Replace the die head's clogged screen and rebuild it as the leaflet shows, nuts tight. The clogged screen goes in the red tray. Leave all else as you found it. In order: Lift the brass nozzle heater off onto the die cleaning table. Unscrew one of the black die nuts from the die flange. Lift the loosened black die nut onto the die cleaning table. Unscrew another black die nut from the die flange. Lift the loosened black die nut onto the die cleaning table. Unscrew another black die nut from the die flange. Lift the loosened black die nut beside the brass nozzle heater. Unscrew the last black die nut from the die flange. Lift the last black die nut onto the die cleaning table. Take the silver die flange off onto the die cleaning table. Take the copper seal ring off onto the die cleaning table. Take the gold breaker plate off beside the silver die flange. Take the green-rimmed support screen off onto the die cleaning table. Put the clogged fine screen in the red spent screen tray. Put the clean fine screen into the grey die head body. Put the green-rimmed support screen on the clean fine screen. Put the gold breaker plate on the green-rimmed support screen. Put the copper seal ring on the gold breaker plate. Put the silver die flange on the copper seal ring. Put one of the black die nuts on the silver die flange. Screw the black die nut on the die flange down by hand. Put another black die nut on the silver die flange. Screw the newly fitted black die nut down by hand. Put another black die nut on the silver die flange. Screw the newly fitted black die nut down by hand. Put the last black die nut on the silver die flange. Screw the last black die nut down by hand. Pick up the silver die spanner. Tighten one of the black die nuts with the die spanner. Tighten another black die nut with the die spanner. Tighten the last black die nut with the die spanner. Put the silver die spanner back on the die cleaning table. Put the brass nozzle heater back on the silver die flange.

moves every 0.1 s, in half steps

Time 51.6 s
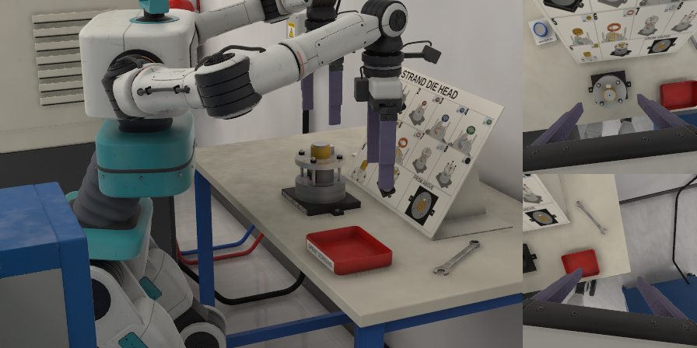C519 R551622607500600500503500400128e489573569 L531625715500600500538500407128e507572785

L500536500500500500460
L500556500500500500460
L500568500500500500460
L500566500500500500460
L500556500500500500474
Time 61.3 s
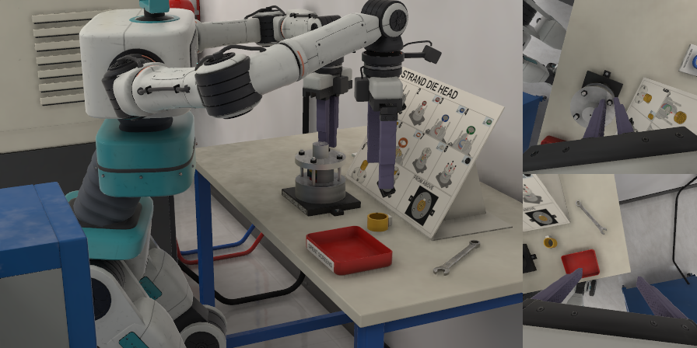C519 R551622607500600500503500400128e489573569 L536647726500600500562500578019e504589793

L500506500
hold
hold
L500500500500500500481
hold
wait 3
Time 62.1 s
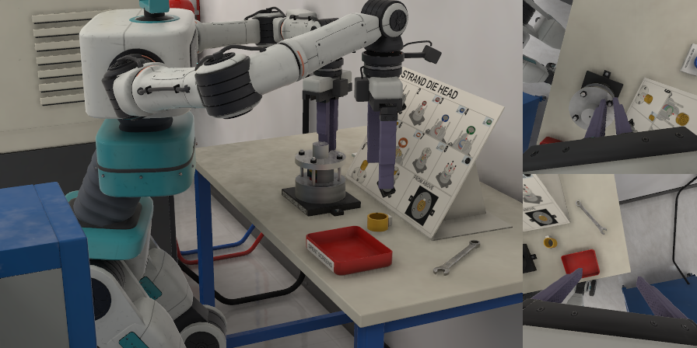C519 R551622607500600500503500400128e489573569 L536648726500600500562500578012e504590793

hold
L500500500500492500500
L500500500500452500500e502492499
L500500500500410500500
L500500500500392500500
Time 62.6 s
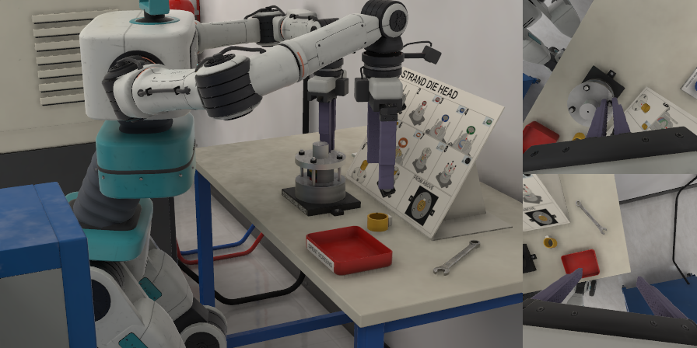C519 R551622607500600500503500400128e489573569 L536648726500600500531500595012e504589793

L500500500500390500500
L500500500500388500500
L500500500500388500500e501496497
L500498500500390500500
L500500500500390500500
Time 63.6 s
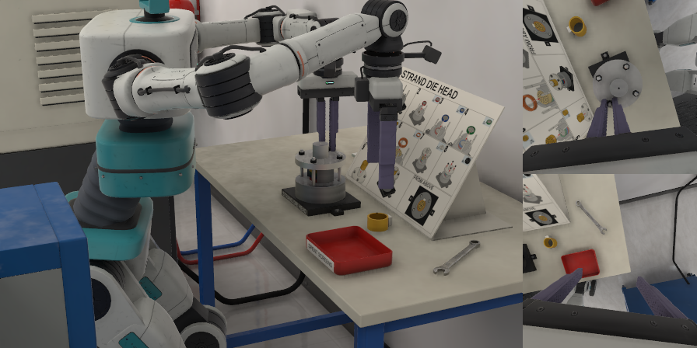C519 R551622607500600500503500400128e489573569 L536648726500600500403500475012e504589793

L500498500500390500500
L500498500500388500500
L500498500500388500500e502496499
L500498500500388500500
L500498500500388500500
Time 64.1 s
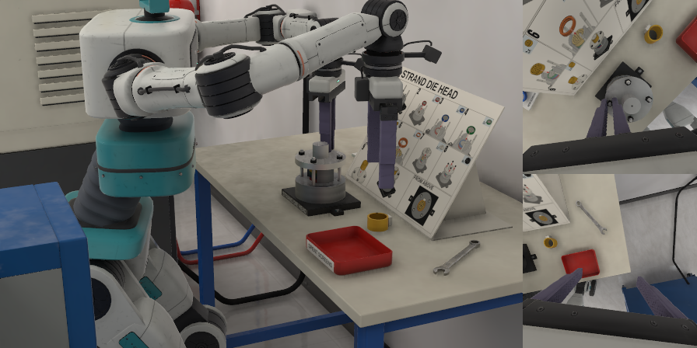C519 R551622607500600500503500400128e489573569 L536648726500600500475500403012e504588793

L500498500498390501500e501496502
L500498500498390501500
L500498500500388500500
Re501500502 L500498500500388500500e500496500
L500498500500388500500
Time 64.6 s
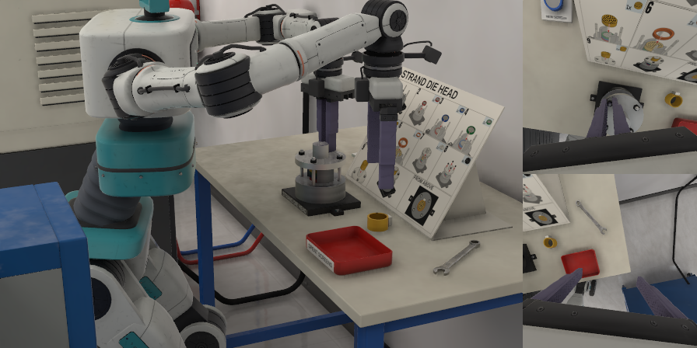C519 R551622607500600500503500400128e489573569 L536648726500600500573500431012e504587793

L500498500500388500500
L500498500500390500500
L500498500500398500500e500494500
L500498500500436500500
L500500500500478500500
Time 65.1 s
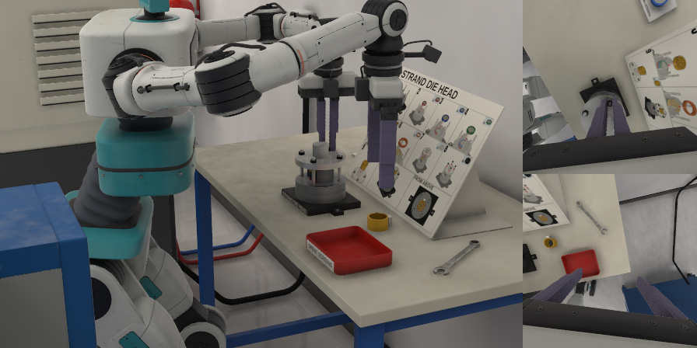C519 R551622607500600500503500400128e489572569 L536648726500600500599500515012e504587793

hold
hold
L500500500500500500510
L500500500500500500507
hold
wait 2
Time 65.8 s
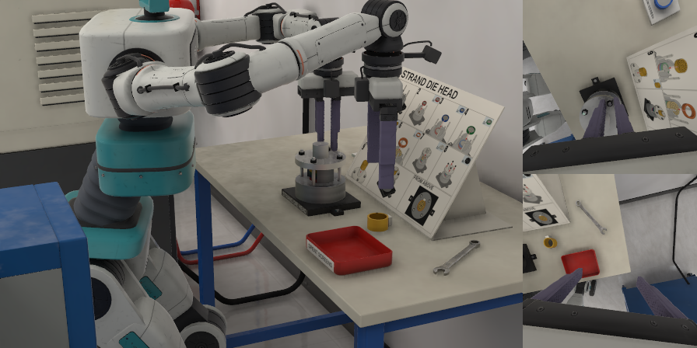C519 R551622607500600500503500400128e489572569 L536648726500600500599500517019e504587793

hold
L500500500500526500500
L500500500500574500500
L500500500500606500500
Re501500502 L499500498500614500500e500498500
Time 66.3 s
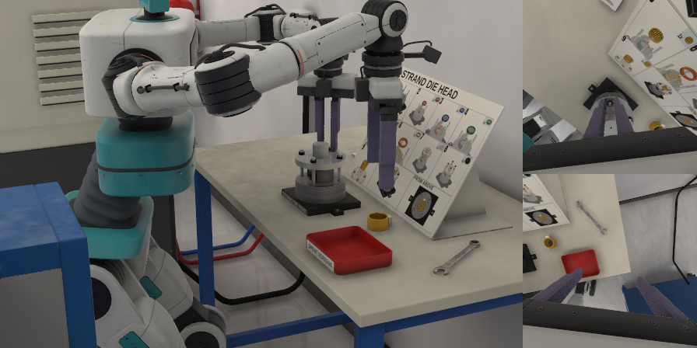C519 R551622607500600500503500400128e489572569 L536648726500600500591500459019e504588793

L499500498500614500500
L500498500500616500500
L500500500500616500500
L500500500500616500500e500500500
Re502506499 L500500500500616500500
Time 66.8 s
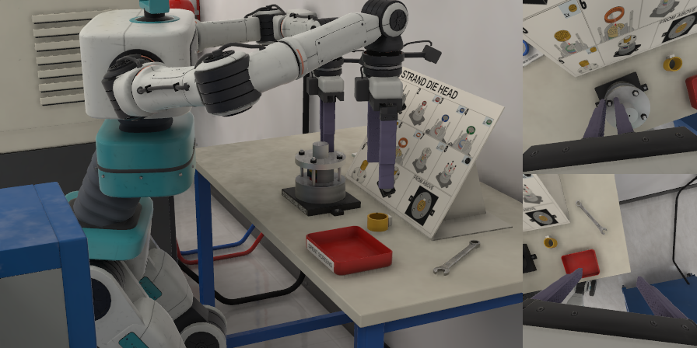C519 R551622607500600500503500400128e489572569 L536648725500600500504500400019e504588793

L501500502500614500500
L500500500500614500500e502500499
L502500499500616500500
L500500500500616500500
L500500500500616500500e501500502
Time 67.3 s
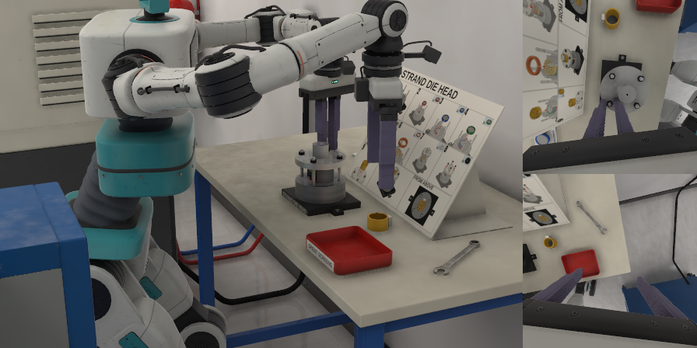C519 R551622607500600500503500400128e489573569 L536648725500600500413499451019e504589793

L500500500500616500500
L500500500500616500500
L500500500500616500500e501498502
L501500502499614498500
L500500500499614498500
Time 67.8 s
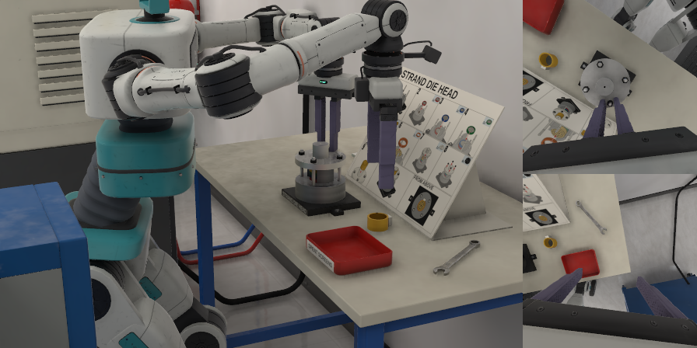C519 R551622607500600500503500400128e489573569 L536648726500600500417500556019e504588793

L500500500500616500500
L500500500500616500500e502496499
L500500500500616500500
L500500500500616500500
L500500500499614498500
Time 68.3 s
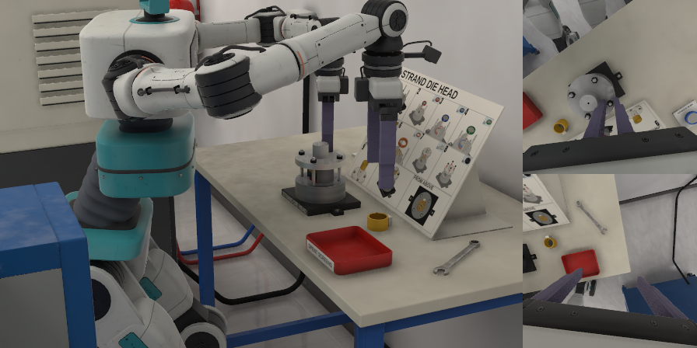C519 R551622607500600500503500400128e489573569 L536648726500600500514500599019e504589793

L500500500499614498500e499498503
L500500500500616500500
L500500500500590500500
L500500500500542500500
hold
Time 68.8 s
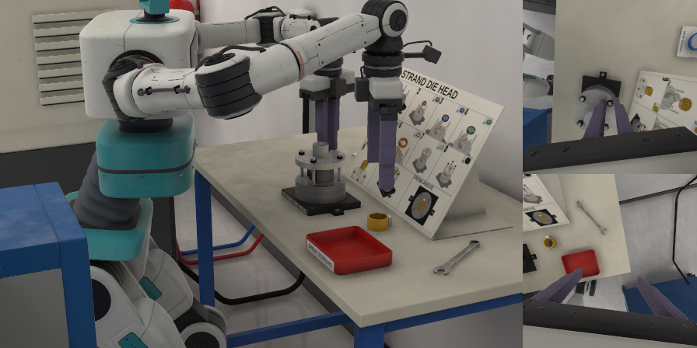C519 R551622607500600500503500400128e489573569 L536648726500600500577500564019e504589793

L500500500
hold
L500500500500500500481
hold
hold
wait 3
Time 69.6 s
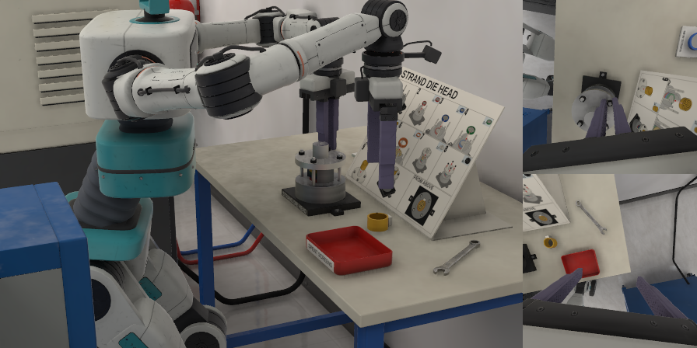C519 R551622607500600500503500400128e489573569 L536648726500600500577500564014e504589793

L500500500500474500500
L500500500500426500500
L500500500500394500500e501492502
L500500500500386500500
L500500500500386500500
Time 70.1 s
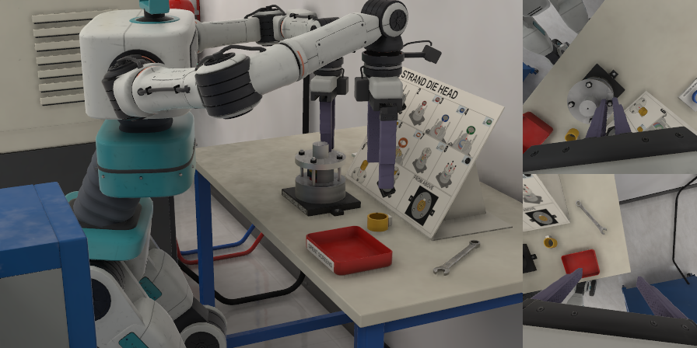C519 R551622607500600500503500400128e489573569 L536648726500600500518500598014e504588793

L500500500500384500500
L500500500500384500500
L500500500500384500500e502494499
L500500500500384500500
L500500500500386500500
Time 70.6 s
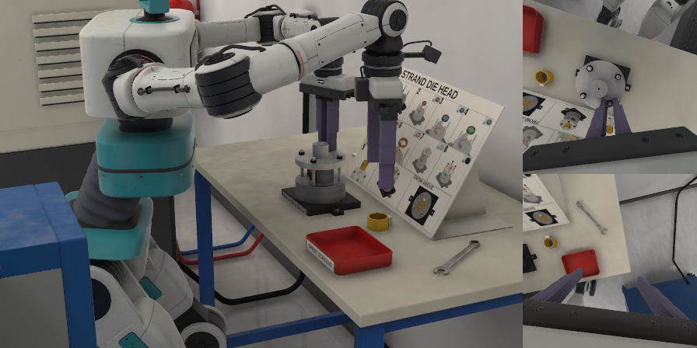C519 R551622607500600500503500400128e489573569 L536648726500600500420500560014e504588793

L500500500500386500500
L500500500500384500500e501498502
L500500500500384500500
L500500500500384500500
L500500500500384500500e502498499
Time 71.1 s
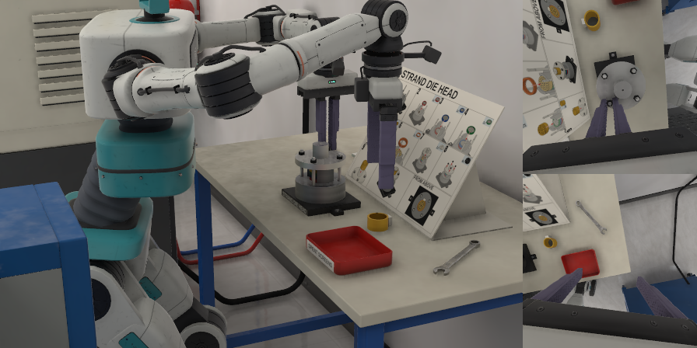C519 R551622607500600500503500400128e489573569 L536648726500600500411500455014e504588793

L502500499500386500500
L502500499500386500500e502496499
L502500499500384500500
L502500499500384500500
Re500502500 L502500499499384498500e499494503
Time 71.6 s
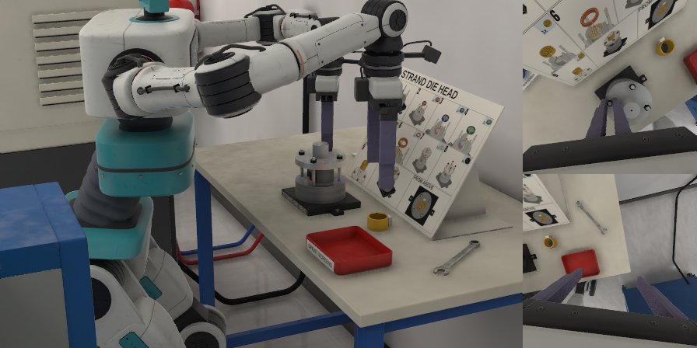C519 R551622607500600500503500400128e489573569 L536647726500600500500500400014e504588793

L502500499499384498500
L502500499500384500500
L502500499500384500500
L502500499500386500500e499496503
L500500500499386498500
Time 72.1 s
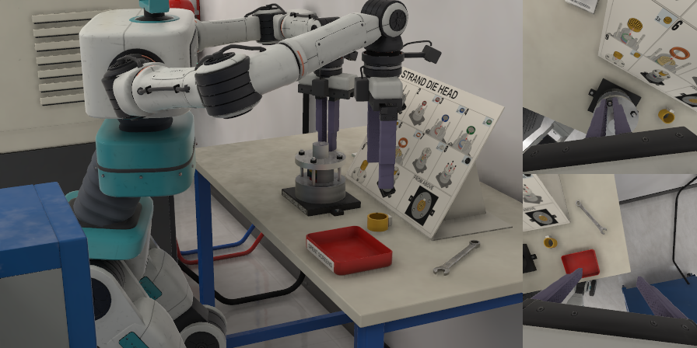C519 R551622607500600500503500400128e489573569 L536647726500600500589500455014e504587793

L500500500499384498500
L500500500500410500500
L500500500500458500500e498492501
L500500500500490500500
hold
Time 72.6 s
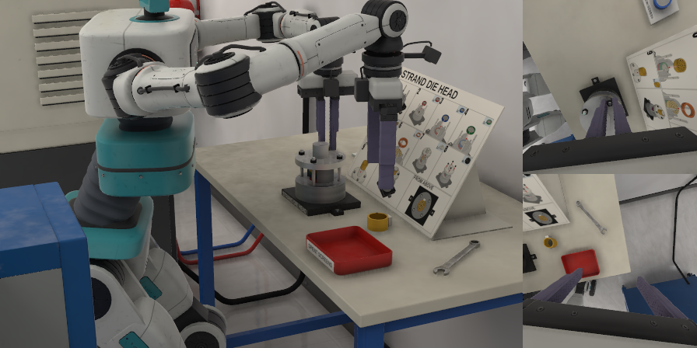C519 R551622607500600500503500400128e489573569 L536647726500600500599500517014e504586793

hold
L500500500500500500510
L500500500500500500505
hold
hold
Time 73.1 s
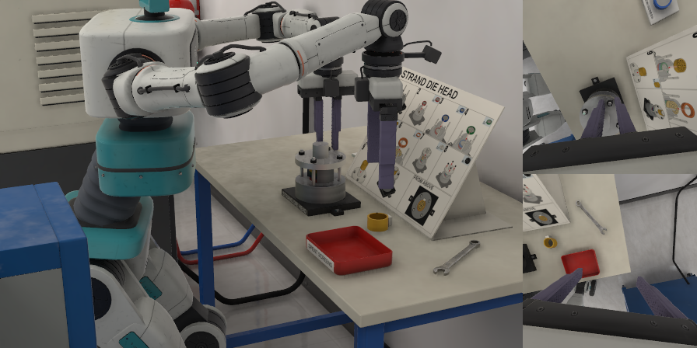C519 R551622607500600500503500400128e489573569 L536647726500600500599500517021e504586793

hold
hold
L500500500500526500500
L500500500500574500500
L500500500500606500500
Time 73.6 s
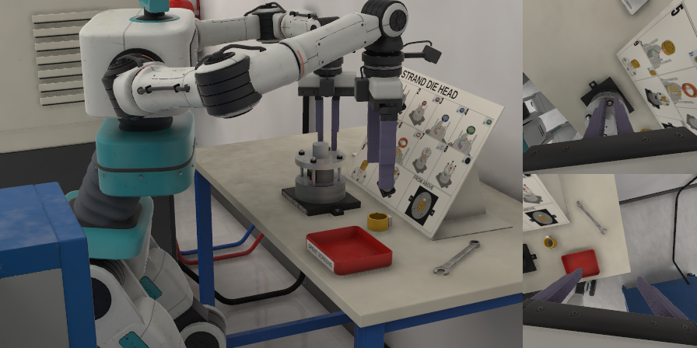C519 R551622607500600500503500400128e489573569 L536647726500600500598500480019e504587793

L500500500500614500500
L500500500500616500500
Re501500502 L500500500500616500500e500498500
L500500500500616500500
L500500500500616500500
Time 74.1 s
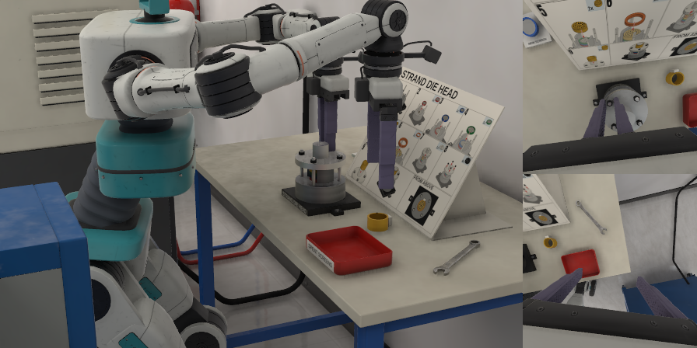C519 R551622607500600500503500400128e489573569 L536647726500600500525500403019e504587793

L500500500500614500500
L500500500500614500500e501498497
L500500500502616499500
L500500500500616500500
L500500500500616500500
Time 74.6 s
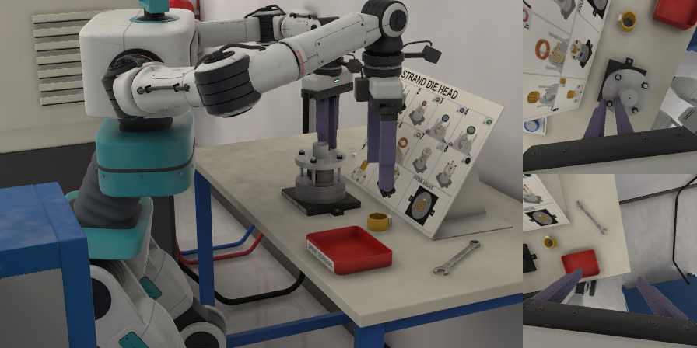C519 R551622607500600500503500400128e489572569 L536647726500600500425499434019e504588793

L501500502500616500500e502498499
L500500500500616500500
L500500500500614500500
L500500500499614498500e502498499
L500500500499616498500
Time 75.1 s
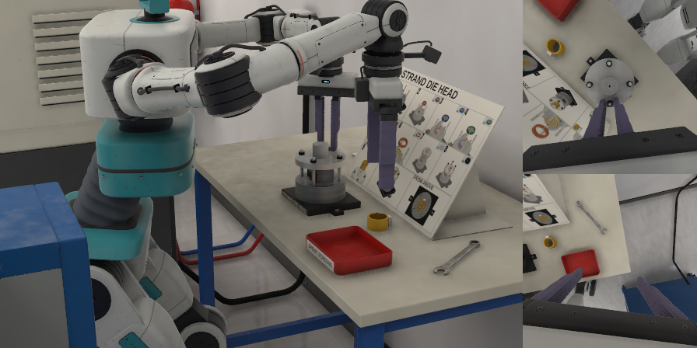C519 R551622607500600500503500400128e489572569 L536647726500600500407500537019e504588793

L500500500500616500500
L500500500500616500500
L500500500500616500500e501496502
L500500500500614500500
L502500499500614500500
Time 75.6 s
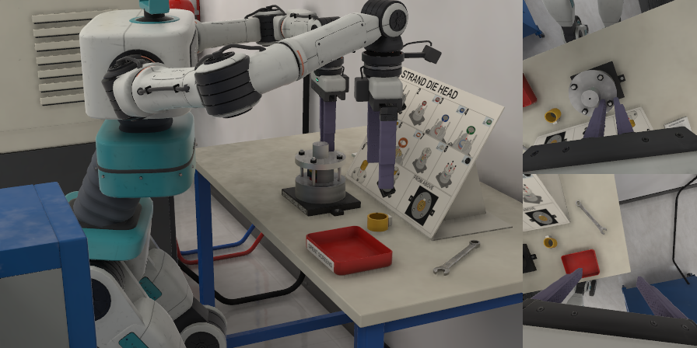C519 R551622607500600500503500400128e489573569 L536647726500600500492500600019e504588793

L500500500500616500500
L500500500499616498500e499498503
L500500500499616498500
L500500500500588500500
L500500500501542502500
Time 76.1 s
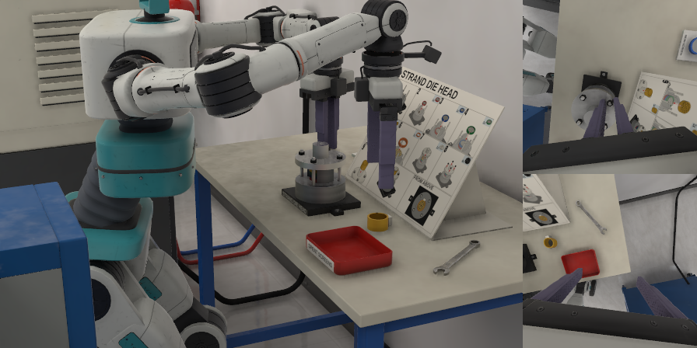C519 R551622607500600500503500400128e489573569 L536647726500600500576500565019e504589793

L500500500
hold
hold
hold
L500500500500500500481
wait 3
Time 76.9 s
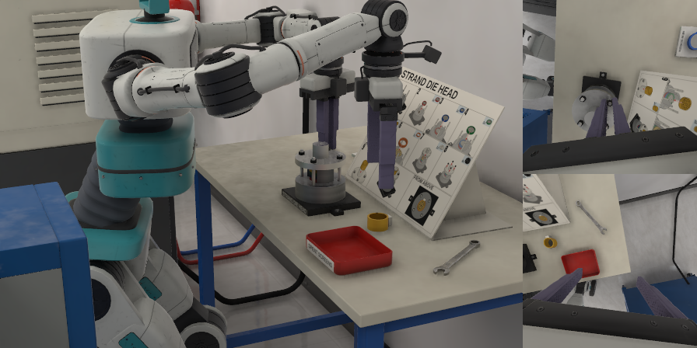C519 R551622607500600500503500400128e489573569 L536647726500600501577500564012e504589793

hold
hold
L500500500500492500500
L500500500499450498500
L500500500499406498500e499496503
